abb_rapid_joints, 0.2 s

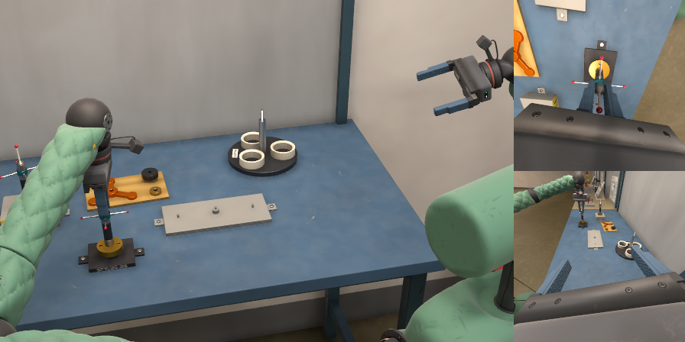R joints 50 38 -5 112 -74 83 -35, 710 -253 1141, 22 93 -28, 95 -15 26, 110. L joints 98 69 -80 101 -84 106 -70, 724 502 997, 0 0 -100, -97 23 0, 17. Torso joints 477. Camera -530 570 1863, 80 -26 -54, -32 -95 -1
T_ROB_R: MoveAbsJ [49.9,37.9,-4.5,112.0,-74.0,83.1,-35.1], vmax, fine, tool0;
T_ROB_R: g_MoveTo 110.0;
T_ROB_L: MoveAbsJ [98.1,68.8,-80.0,101.2,-83.5,106.3,-69.9], vmax, fine, tool0;
T_ROB_L: g_MoveTo 17.1;
Set_torso [477.2];

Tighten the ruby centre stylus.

T_ROB_L: MoveAbsJ [97.5,68.8,-79.3,101.1,-83.7,106.7,-95.5], vmax, fine, tool0;
T_ROB_L: g_MoveTo 0.1;
